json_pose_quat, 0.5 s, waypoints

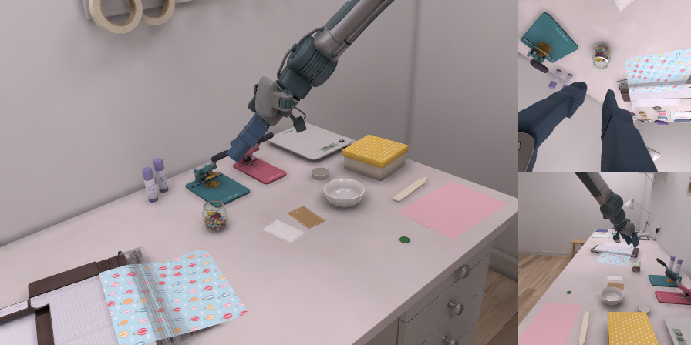R 682 508 196, 41 54 -74, -73 68 9, 30. Camera -76 1008 630, 71 -52 -47, -62 -78 -8
{"arm": {"position": [0.682, 0.508, 0.196], "rotation": [0.314, -0.355, 0.861, 0.183], "gripper": 0.030}}

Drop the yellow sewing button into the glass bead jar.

{"done": true}
